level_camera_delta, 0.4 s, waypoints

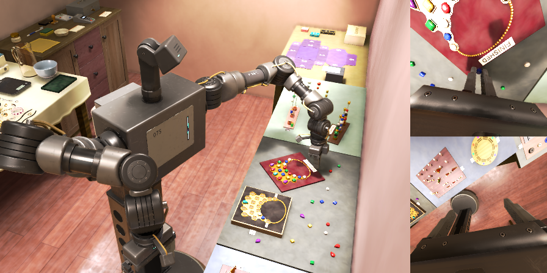R -122 803 548, 0 100 0, -66 0 -75, 110. L 511 1151 1332, 12 99 -7, 52 -1 85, 12. Camera 1206, 0 60 80, 100 0 0

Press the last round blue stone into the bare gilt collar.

R500500500500500500500 L395490416499554501488
